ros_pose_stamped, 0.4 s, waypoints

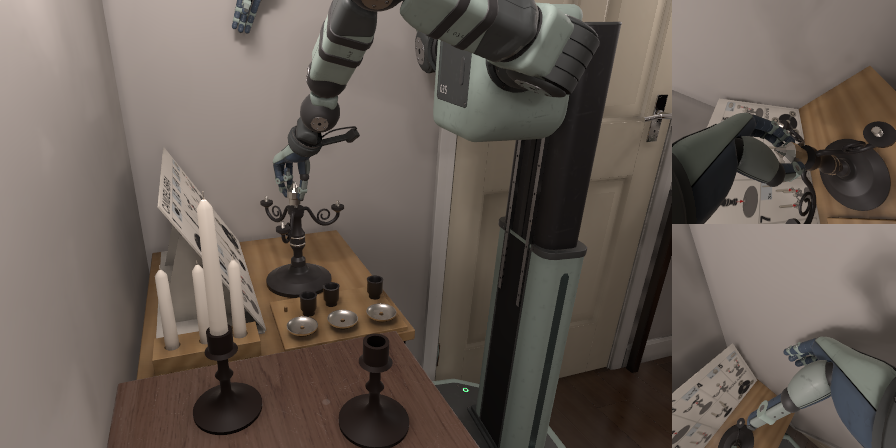R 517 -206 539, 32 34 -89, 20 -94 -28, 81, tips 13 -10 103, 18 89 104, 3 90 105, -11 90 102. L 436 -43 206, 1 0 -100, -54 84 0, 23, tips 13 -20 104, 20 -55 106, 5 -56 105, -8 -35 47. Base. Camera 515 884 515, -16 -91 -38, -98 18 -1
right_pose: {position: {x: 0.5170, y: -0.2059, z: 0.5389}, orientation: {x: -0.969, y: -0.073, z: -0.176, w: 0.160}}
right_gripper: {position: 0.0806}
right_thumb: {thumb_x: 0.0125, thumb_y: -0.0104, thumb_z: 0.1033}
right_index: {index_x: 0.0178, index_y: 0.0890, index_z: 0.1043}
right_middle: {middle_x: 0.0033, middle_y: 0.0896, middle_z: 0.1053}
right_ring: {ring_x: -0.0106, ring_y: 0.0899, ring_z: 0.1022}
left_pose: {position: {x: 0.4359, y: -0.0426, z: 0.2059}, orientation: {x: -0.283, y: 0.959, z: -0.001, w: 0.004}}
left_gripper: {position: 0.0229}
left_thumb: {thumb_x: 0.0126, thumb_y: -0.0201, thumb_z: 0.1043}
left_index: {index_x: 0.0201, index_y: -0.0553, index_z: 0.1056}
left_middle: {middle_x: 0.0047, middle_y: -0.0558, middle_z: 0.1049}
left_ring: {ring_x: -0.0081, ring_y: -0.0353, ring_z: 0.0473}
base: {forward: 0.0000, left: 0.0000, turn_left: 0.000}

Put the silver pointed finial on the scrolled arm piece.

right_pose: {position: {x: 0.5171, y: -0.2056, z: 0.5389}, orientation: {x: -0.969, y: -0.073, z: -0.175, w: 0.159}}
left_pose: {position: {x: 0.4321, y: -0.0439, z: 0.2054}, orientation: {x: -0.282, y: 0.959, z: -0.001, w: 0.004}}
left_gripper: {position: 0.0080}
left_thumb: {thumb_x: 0.0146, thumb_y: -0.0373, thumb_z: 0.0994}
left_index: {index_x: 0.0186, index_y: -0.0461, index_z: 0.1028}
left_middle: {middle_x: 0.0046, middle_y: -0.0488, middle_z: 0.1022}
left_ring: {ring_x: -0.0081, ring_y: -0.0353, ring_z: 0.0472}
